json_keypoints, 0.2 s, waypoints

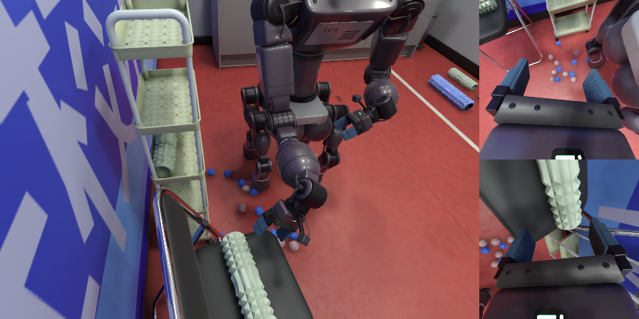R 763 -333 608, 16 -62 -77, 4 -77 63, 94. L 400 50 654, -1 -84 -55, -92 22 -32, 94. Camera 1141 -519 1349, -67 15 -73, 18 98 3
{"right": {"points": [743.7, -258.6, 700.2, 760.1, -288.8, 571.9, 765.1, -377.0, 643.9]}, "left": {"points": [401.4, 150.5, 719.6, 347.7, 62.5, 635.7, 453.0, 37.8, 671.9]}}

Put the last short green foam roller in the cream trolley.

{"right": {"points": [787.9, -303.8, 705.3, 802.0, -312.6, 573.5, 811.7, -410.9, 630.5]}, "left": {"points": [401.4, 150.4, 719.6, 347.7, 62.5, 635.8, 453.0, 37.7, 671.8]}}
